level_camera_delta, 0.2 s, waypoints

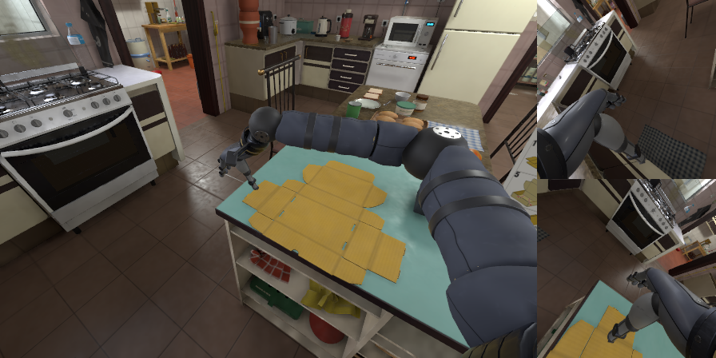R -86 410 486, 7 99 7, -84 2 54, 96, tips 15 -12 123, 21 106 124, 4 106 125, -13 107 122, -28 104 102. L -570 347 32, 0 100 -1, 32 -1 -95, 96, tips 15 12 123, 21 -106 124, 4 -106 125, -13 -107 122, -28 -104 102. Base. Head -19 40. Camera 535, 0 64 76, 100 0 0

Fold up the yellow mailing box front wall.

R501497496501500500500t500500500r500500500 L501498496501500500500 B504500497
